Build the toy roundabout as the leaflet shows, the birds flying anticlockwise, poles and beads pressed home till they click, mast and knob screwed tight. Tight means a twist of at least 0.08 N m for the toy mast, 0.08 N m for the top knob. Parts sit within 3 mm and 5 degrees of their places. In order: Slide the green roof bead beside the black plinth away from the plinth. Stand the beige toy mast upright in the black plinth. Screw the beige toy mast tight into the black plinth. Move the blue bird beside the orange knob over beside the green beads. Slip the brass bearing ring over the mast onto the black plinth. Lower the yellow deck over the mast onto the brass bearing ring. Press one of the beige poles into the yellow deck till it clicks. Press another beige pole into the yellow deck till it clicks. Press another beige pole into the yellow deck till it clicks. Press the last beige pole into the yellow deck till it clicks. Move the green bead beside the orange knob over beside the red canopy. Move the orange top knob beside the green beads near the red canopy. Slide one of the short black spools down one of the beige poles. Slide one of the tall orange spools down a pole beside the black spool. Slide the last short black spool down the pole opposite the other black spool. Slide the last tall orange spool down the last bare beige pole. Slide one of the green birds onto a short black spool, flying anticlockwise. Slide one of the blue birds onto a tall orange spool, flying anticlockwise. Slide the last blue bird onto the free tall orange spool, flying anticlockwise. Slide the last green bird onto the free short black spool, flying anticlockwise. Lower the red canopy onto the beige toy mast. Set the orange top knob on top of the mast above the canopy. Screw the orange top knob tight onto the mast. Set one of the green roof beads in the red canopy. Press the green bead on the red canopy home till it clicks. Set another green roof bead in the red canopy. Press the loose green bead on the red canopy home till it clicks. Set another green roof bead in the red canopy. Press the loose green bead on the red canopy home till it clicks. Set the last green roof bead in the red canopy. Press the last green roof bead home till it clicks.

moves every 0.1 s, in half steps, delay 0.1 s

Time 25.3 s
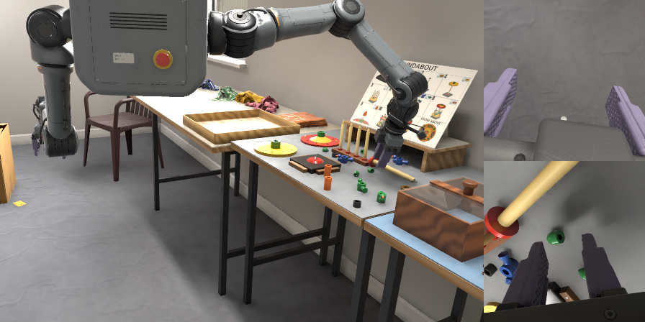C519 R623611591489592537495536407036e580497584 L319638655488597520599511507094e368593564

R519500506499530519500
R520500503497530520500
R520498503497532520500
R519498506497532520500
R519500506496532518500
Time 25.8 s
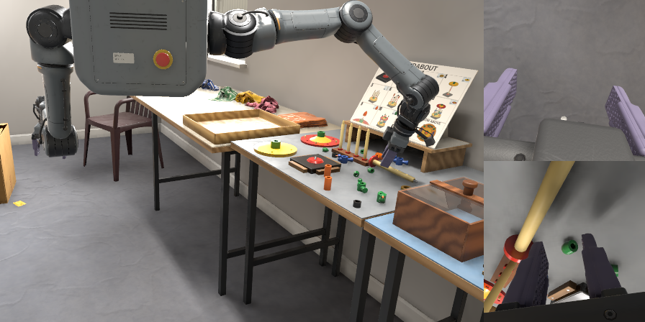C519 R629610592483591539461530413036e583501575 L319638655488597520599511507094e368593564

R520500503496532518500
R520500503497530520500
R520500503495530521500
R519498506495530521500
R519498506494530519500
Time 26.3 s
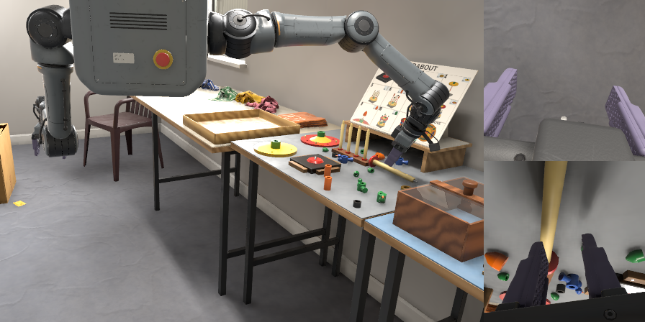C519 R634610593478589540435518426036e585507567 L319638655488597520599511507094e368593564

R518500504494528519500
R516500505496526518500
R513500502496520514500
R510500502496514509500
hold
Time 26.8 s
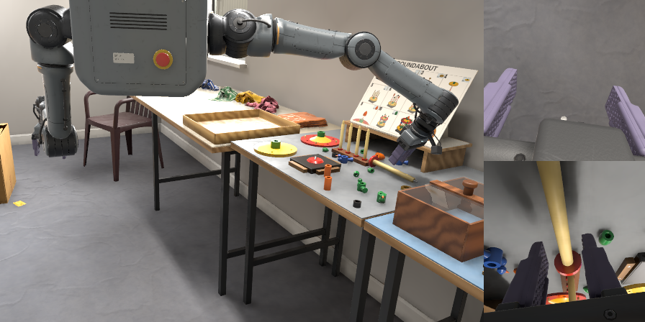C519 R638610595473587542417501444036e585522557 L319638654488597520599511507094e368593564

hold
hold
R495526507500502500500
R491552514
R490554515
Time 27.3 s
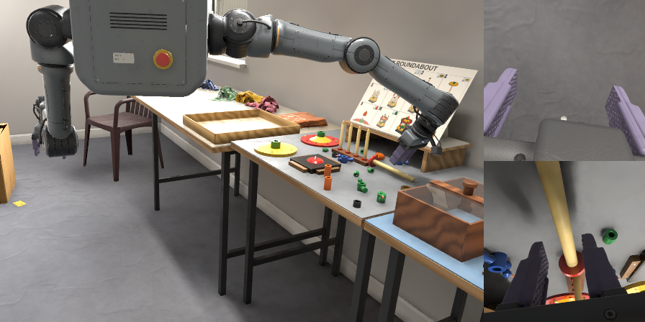C519 R638614596473587542415499447036e585522558 L319638654488597520599511507094e368593564

R492542511
R496522505
hold
hold
R502500499500500500464
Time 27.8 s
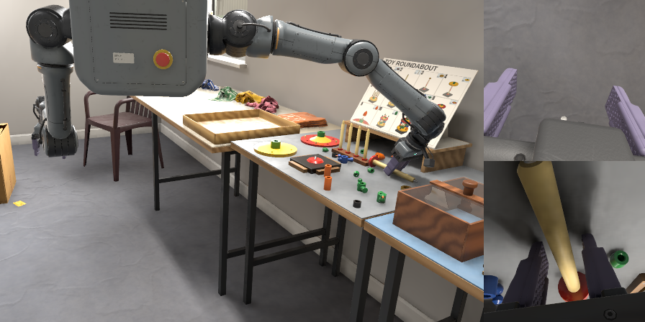C519 R637621598473587542415500447036e585523558 L319638655488597520599511507094e368593564

R500500500
hold
hold
hold
hold
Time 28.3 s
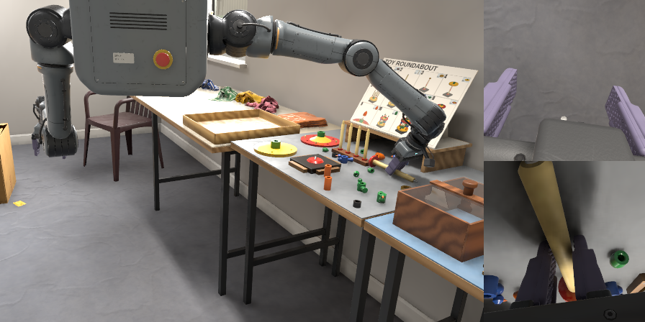C519 R637621598473587542415500447017e585523558 L319638655488597520599511507094e368593564

R500494500
R502470499497500499500
R504442498493500495500
R505422497484500491500
R503416496475500486500e486378580
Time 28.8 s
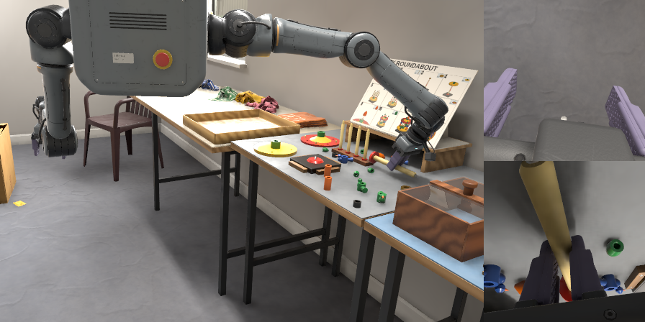C519 R637615597475588540415500447016e586515561 L319638654488597520599511507094e368593564

R498424496469500485500e471390595
R491438496466500484500
R479452500466502484500
R470464503466502482500
R458474507466500482500
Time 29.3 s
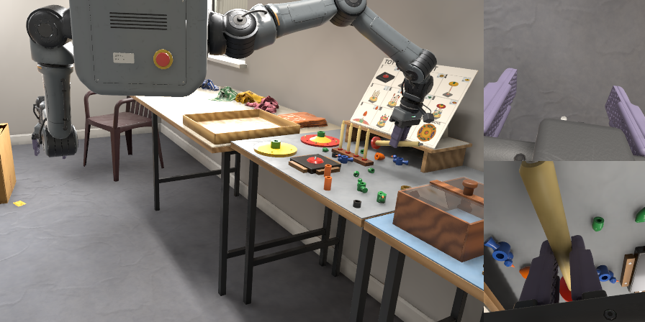C519 R635595597491599511414498448016e573483592 L319638654488597520599511507094e368593564

R450482509466500482500
R445488511466502482500
R439492512466502482500
R435496514466502482500
R433498515467500481500
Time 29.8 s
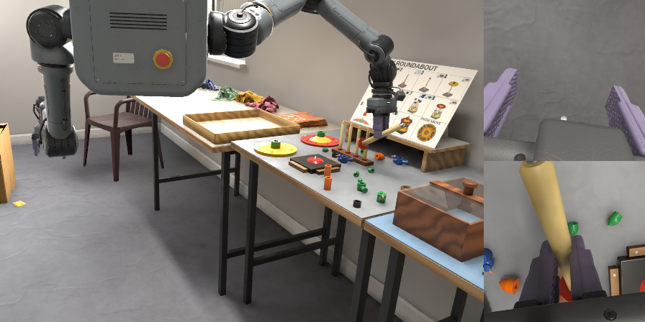C519 R622591599507598482414497450016e552479615 L319638655487597520599511507094e368593564

R433496515468500483500
R432496513466502482500
R432496513466502482500
R433494515467500481500
R434494517467500481500
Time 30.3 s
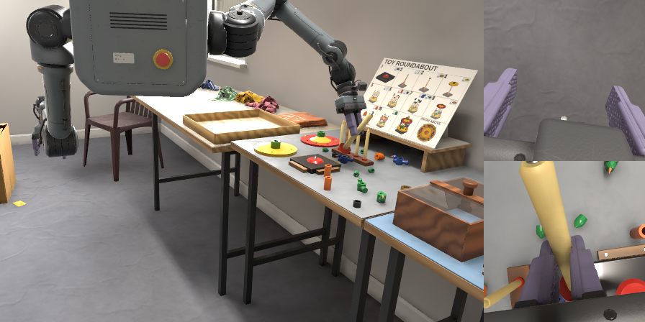C519 R601590603525583450413497452016e517487636 L319638655487597520599511507094e368593564

R432494518467502481500
R432494516467502481500
R434492517467502481500
R437492518470500482500
R442494515471500484500
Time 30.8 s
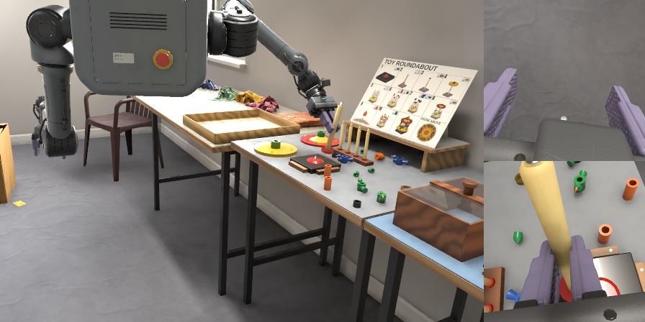C519 R583588608538558428412499453016e492498639 L319638655487597520599511507094e368593564

R455496513477500487500
R471496509485500492500
R486496503
R496498502499502498500
hold
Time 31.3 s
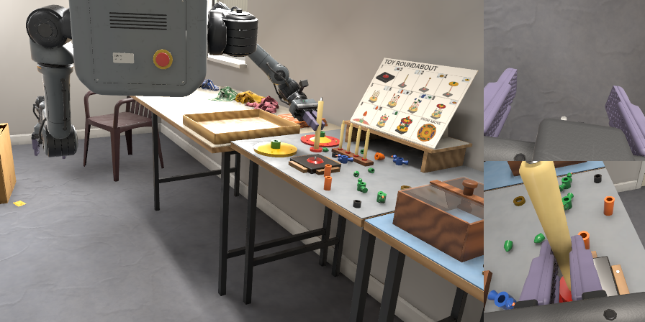C519 R574587610542544421412500453016e485503638 L319637655488597520599511507094e368593564

R500500500500500500500
R500504500
R500516500
R501530502
R501534502
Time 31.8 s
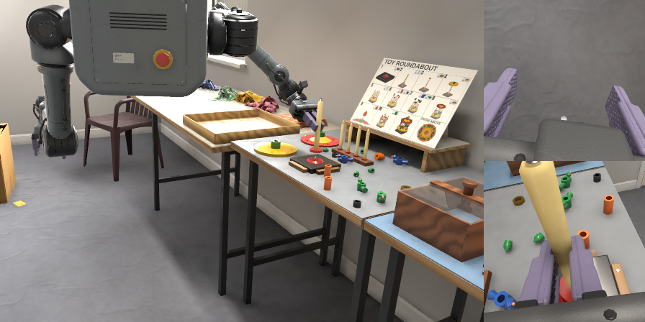C519 R574589610542544420412500453016e486505639 L319638655488597520599511507094e368593564

R500528500
R499516498
hold
hold
hold
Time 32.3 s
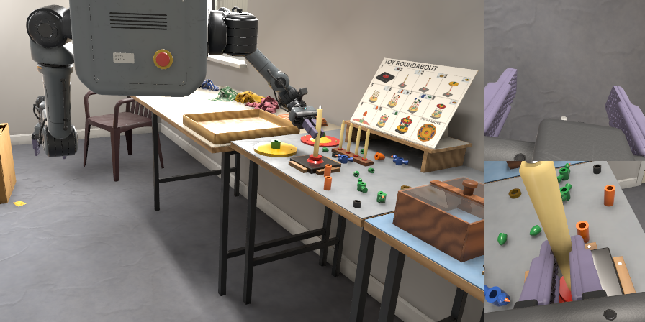C519 R574594610542544421412500453016e488507639 L319638655488597520599511507094e368593564

R499502503498500501515
hold
hold
hold
hold
R500500500
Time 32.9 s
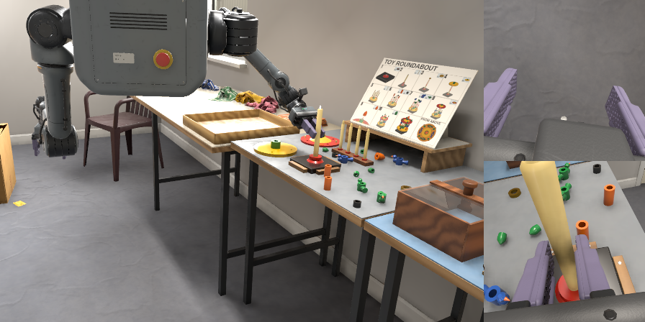C519 R574595610542544420412500453031e488507639 L319638655488597520599511507094e368593564

R499496503
R489480522501500502500
R479462541505498504500
R479452541515498510500
R486452528521496518503
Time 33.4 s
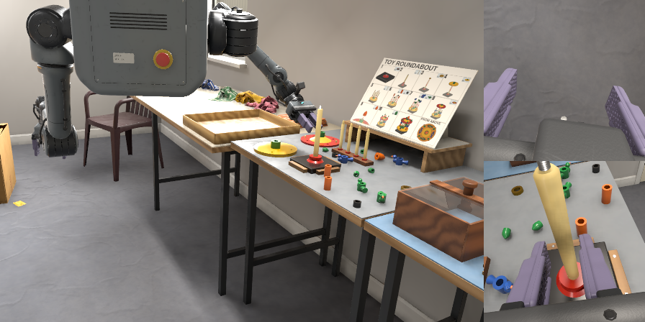C519 R570588617541549423412498452031e485499638 L319637655487597520599511507094e368593564

R495458512526496523500
R498466501527494522500
R501470497527494522500
R501472497528494523505
R501472497528494523500
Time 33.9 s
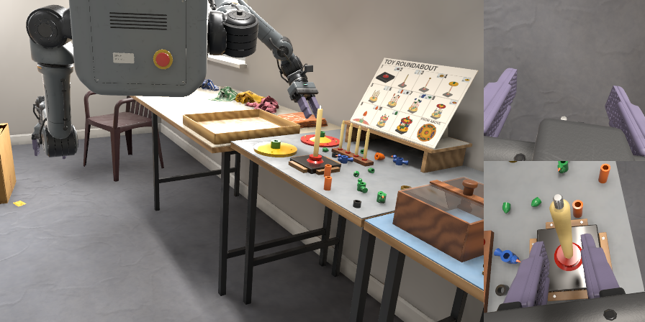C519 R569579618533572439416493447036e486482634 L319638655488597520599511507094e368593564

R503472496527492522500
R503474496529492521500
R503476496529492521503
R505478493529492521500
R506480490529492521500
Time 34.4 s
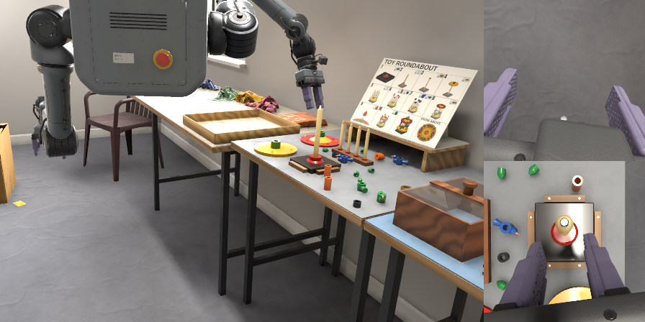C519 R570572617519591464422492438039e493464626 L319638655488597520599511507094e368593564

R507482487530492518500
R506486486530492518500
R508490485527492517500
R509494486525492514503
R507498487519494510500
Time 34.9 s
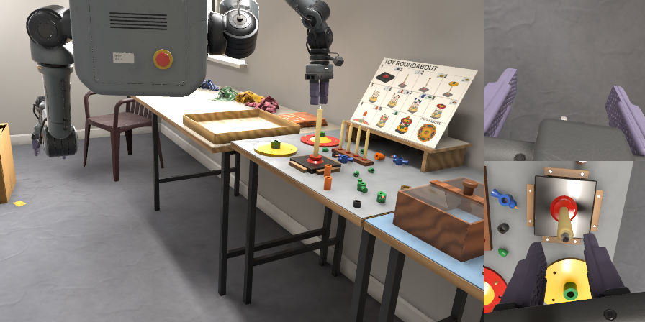C519 R572568613504600494428498430039e509450615 L319638655488597520599511507094e368593564

R505500488513496507500
R503500494507498505500
hold
R500500500500500500500
hold
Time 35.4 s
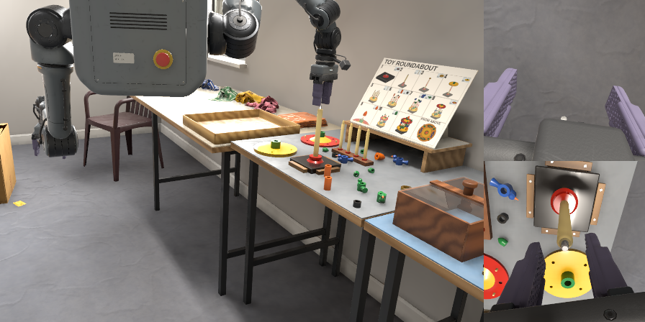C519 R573567612500600500430500429042e514448612 L319638655488597520599511507094e368593564

hold
hold
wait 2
R500522500e514508504
R500546500500500500493e525520514
R498554501
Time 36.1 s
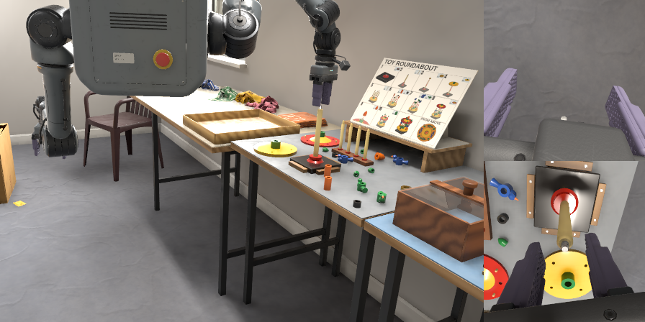C519 R573571612500600500430500429042e517451614 L319638655488597520599511507094e368593564

R498550501500500500488
R501542502
R500532500
R500516500
hold
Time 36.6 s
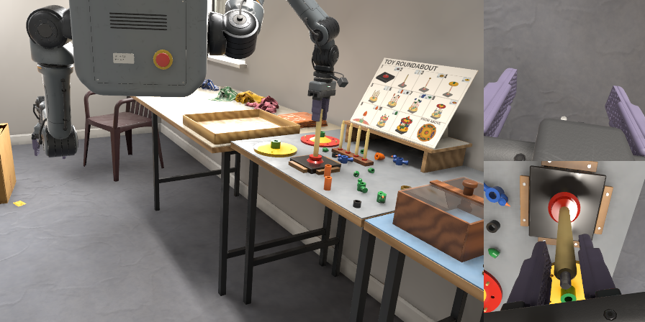C519 R573582612500600500430499429030e522457618 L319638655488597520599511507094e368593564

hold
R500500500500500500470
hold
hold
hold
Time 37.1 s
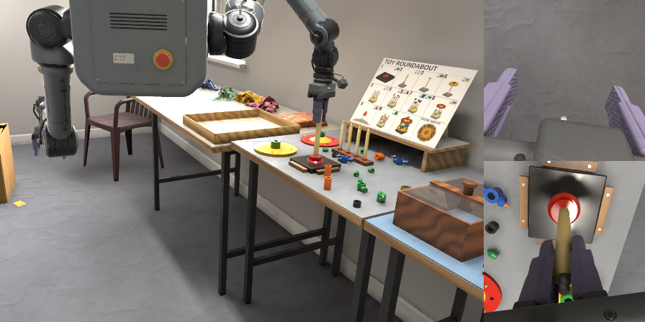C519 R573582612500600500430500429017e522457618 L319638655488597520599511507094e368593564

R501500502500524500500
R501500502500566500500
R500500500500594500500
R500500500500604500500e520480474
R500500500500606500500
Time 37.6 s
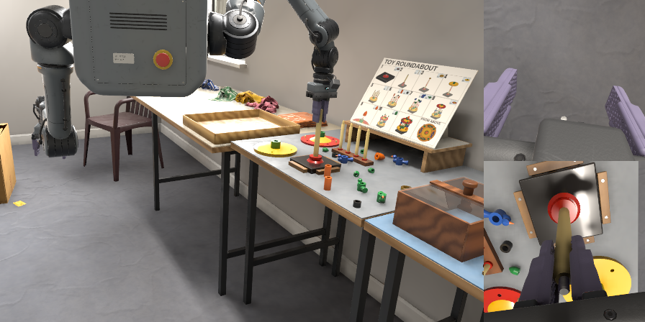C519 R573582612500600500404500474017e524453614 L319638655488597520599511507094e368593564

R500500500500606500500
R500500500500582500500
R500500500500538500500
hold
hold
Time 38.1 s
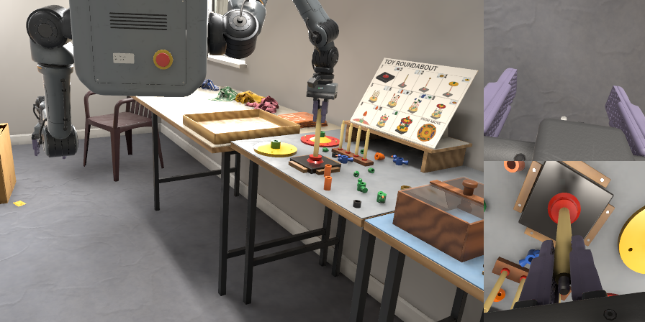C519 R573582612500600500408500539017e527451610 L319638655488597520599511507094e368593564

R498500501500500500513
hold
hold
hold
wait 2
R502500499500494500500
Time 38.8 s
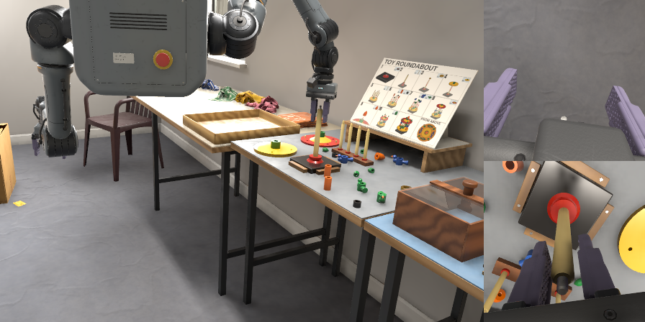C519 R573582612500600500408500539030e527451610 L319638655488597520599511507094e368593564

R500500500500458500500
R500500500500418500500
R500500500500400500500e487512518
R500500500500398500500
R500500500500398500500
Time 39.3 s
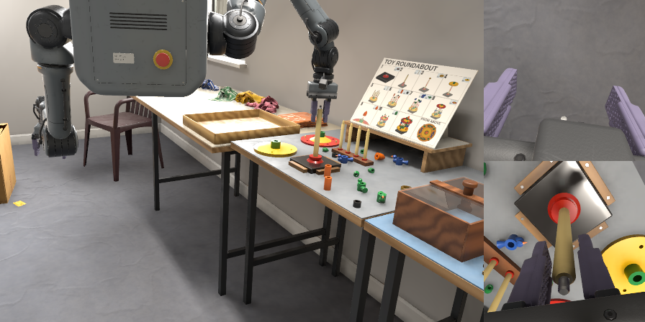C519 R573582612500600500402500480030e524454615 L319637655488597520599511507094e368593564

R500500500500398500500
R500500500500398500500
R500500500500398500500e489516517
R502500499500398500500
R502500499500398500500
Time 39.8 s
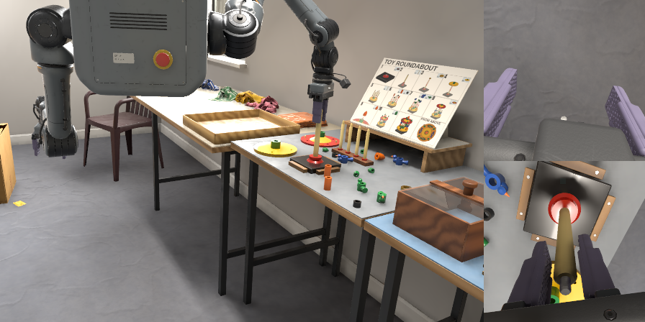C519 R573582612500600500461500408030e520459621 L319637655488597520599511507094e368593564

R500500500500398500500
R498500501500398500500
R500500500500398500500e490518515
R500500500500398500500
R500500500500396500500
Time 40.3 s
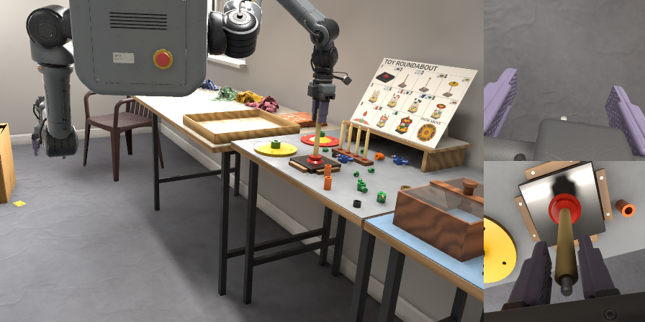C519 R573582612500600500554500416030e516465626 L319638655488597520599511507094e368593564

R500500500500398500500e491520514
R500500500500398500500
R500500500500398500500
R500502500500398500500e495520512
R500500500500398500500
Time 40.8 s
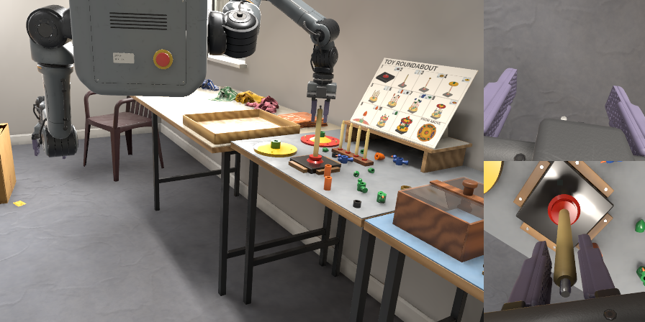C519 R573582612501600500600499497030e513471630 L319638655488597520599511507094e368593564

R500500500500398500500
R500500500498398501500
R500500500500398500500e496518509
R500500500501404502500
R500500500500440500500
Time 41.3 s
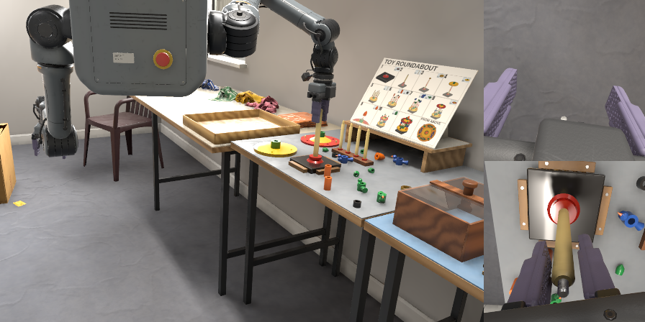C519 R573582612500600500559499581030e512476633 L319637655488597520599511507094e368593564

hold
R500500500500498500500
R500500500500500500470
hold
R500500500
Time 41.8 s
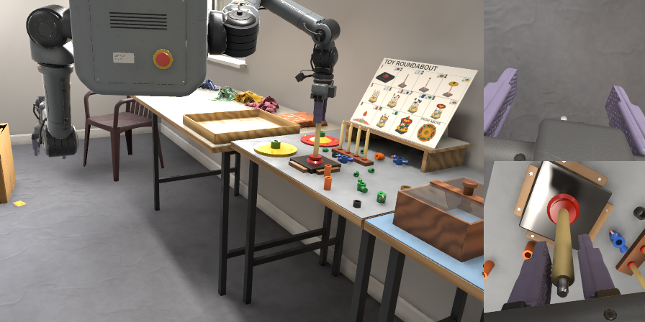C519 R573582612501600500544499590030e511477633 L319638655488597520599511507094e368593564

hold
hold
hold
R500500500500508500500
R500500500500544500500
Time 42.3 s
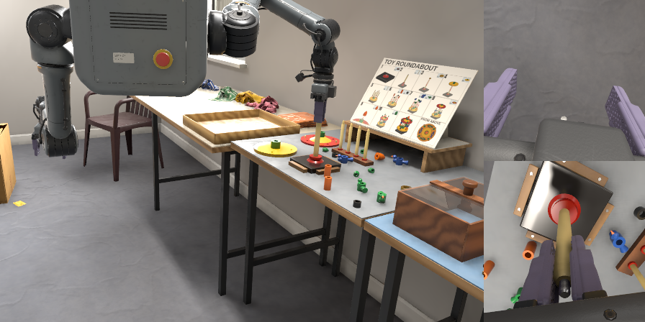C519 R573583612500600500546500589017e511477633 L319638655488597520599511507094e368593564

R500500500500582500500
R500500500500598500500e510474485
R499500498500602500500
R499500498500602500500
R499500498500602500500
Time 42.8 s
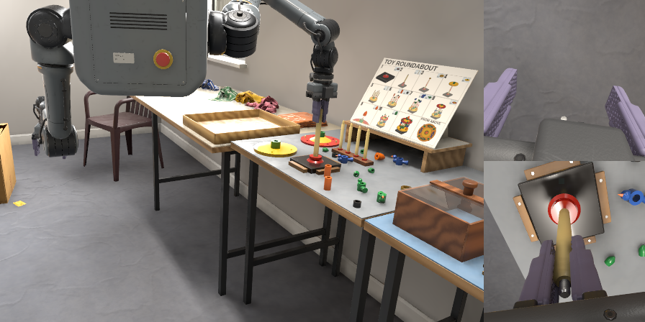C519 R573583612500600500595500530017e512473631 L319638655488597520599511507094e368593564

R500500500500602500500e510476485
R500500500502602499500
R500500500502602499500
R500500500500602500500
R500500500500602500500e513476482
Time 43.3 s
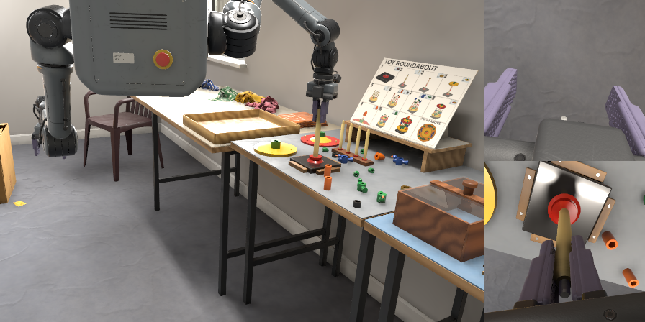C519 R573583612500600500573500431017e516466626 L319638655488597520599511507094e368593564

R500500500500602500500
R498500501502602499500
R498500501500602500500
R499500503500602500500e512478480
R501500502500602500500
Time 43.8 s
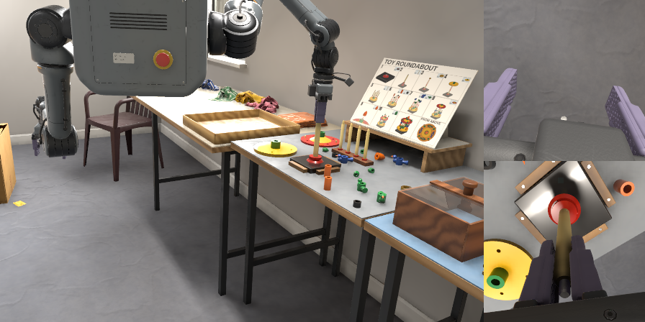C519 R573583612500600499484499401017e519460621 L319638655488597520599511507094e368593564

R500500500500604500500
R498500501500604500500
R498500501500602500500e517478477
R500500500500602500500
R500500500500602500500
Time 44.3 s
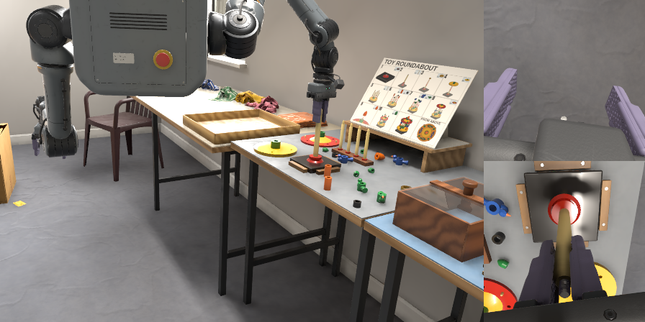C519 R573583612500600500410500457017e523455616 L319637655488597520599511507094e368593564

R500500500500602500500
R500500500500602500500
R500500500500596500500e520484474
R501500502500560500500
hold
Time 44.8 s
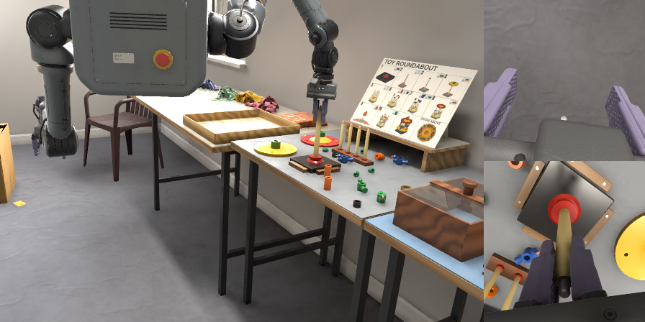C519 R573583612500600500407500536017e527452611 L319638655488597520599511507094e368593564

hold
R500500500500500500500
R500500500500500500513
hold
hold
hold
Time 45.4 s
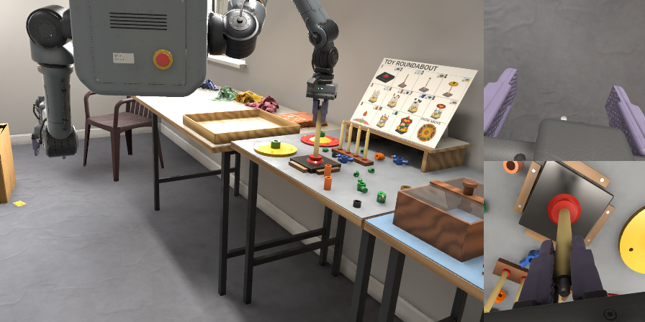C519 R573583612500600500408500540030e527451610 L319638655488597520599511507094e368593564

R500500500500494500500
R500500500500458500500
R500500500500418500500
R498500501501400502500
R500500500500398500500
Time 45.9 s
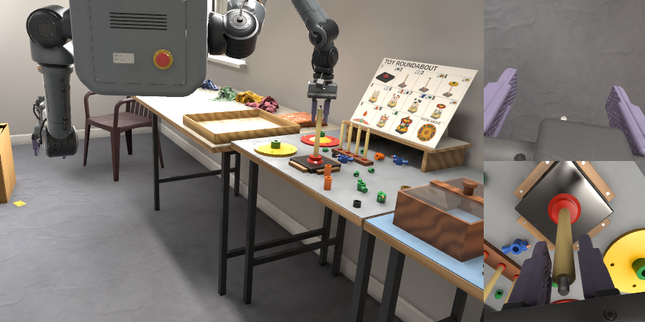C519 R573583612500600500400500499030e526453613 L319638655488597520599511507094e368593564

R500500500500398500500
R500500500500398500500e487516518
R500500500500398500500
R500500500500398500500
R500500500500398500500
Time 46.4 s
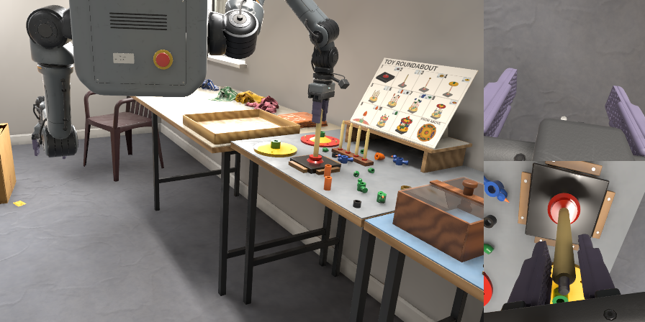C519 R573583612500600500453500412030e520459620 L319638655488597520599511507094e368593564

R500500500500398500500e491516516
R500500500500398500500
R502500499500398500500
R500500500500398500500
R500502500500398500500
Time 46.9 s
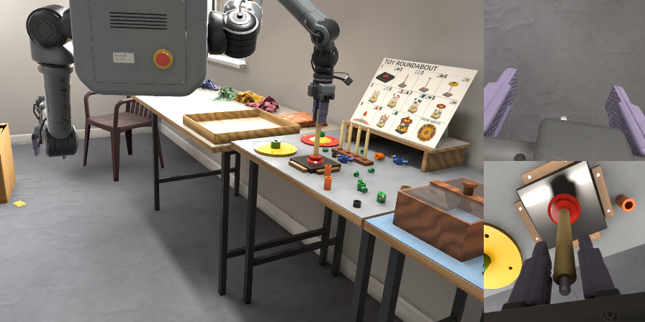C519 R573583612500600500546500411030e517464625 L319638655488597520599511507094e368593564

R500500500500398500500e490518512
R500500500500398500500
R500500500500398500500
R500500500501396502500
R500500500501398502500e495518512
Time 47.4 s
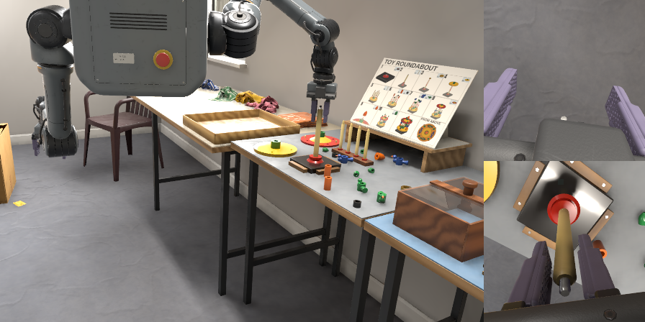C519 R573583612500600500599500488030e514470629 L319637655488597520599511507094e368593564

R500500500500398500500
R500500500500398500500
R500500500500398500500e494518510
R500500500500398500500
R500502500500404500500
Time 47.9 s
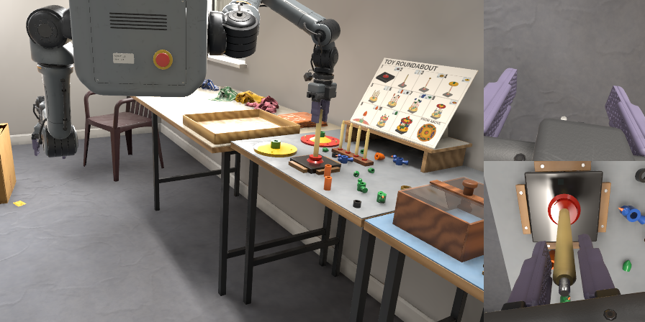C519 R573583612500600500566500575030e512476632 L319637655488597520599511507094e368593564

R500500500500440500500
hold
R500500500
R500500500500500500470
hold
hold
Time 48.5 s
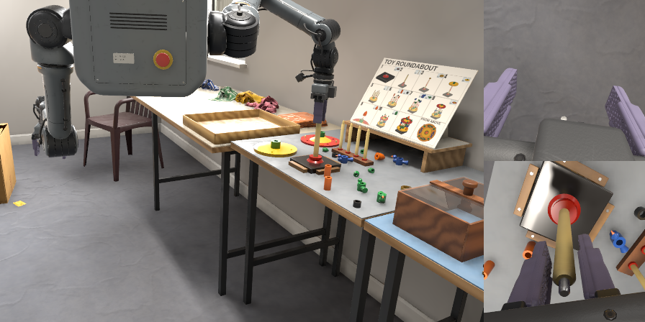C519 R573583612500600500544500590030e511478633 L319638655488597520599511507094e368593564

hold
hold
hold
R500500500500508500500
R500500500500544500500e505486493
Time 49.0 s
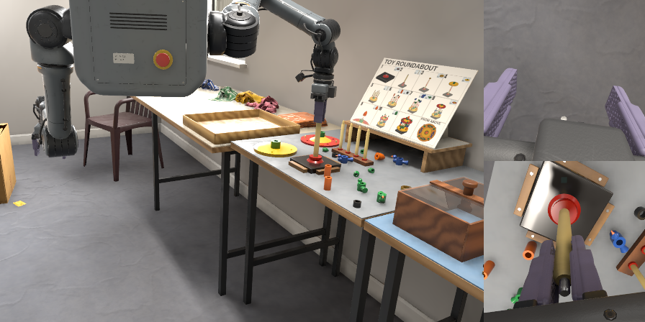C519 R573583612500600500546500589017e511478633 L319638655488597520599511507094e368593564

R500502500500582500500
R500500500500598500500
R500500500500602500500e510476488
R500500500500602500500
R500500500500602500500
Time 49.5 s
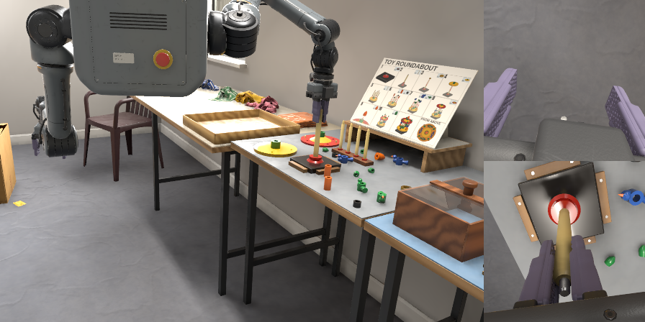C519 R573583612500600500595500530017e513473631 L319637655488597520599511507094e368593564

R500500500500602500500
R500500500500602500500e509476484
R500502500500602500500
R500502500500602500500
R497502499500604500500e512476484
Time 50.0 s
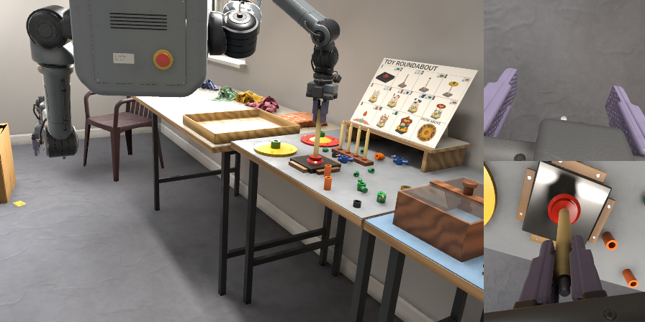C519 R573583612500600500579500439017e515467627 L319638655488597520599511507094e368593564

R497502499500602500500
R498502501500602500500
R498500501500602500500
R498502501500602500500e514478479
R500502500500602500500
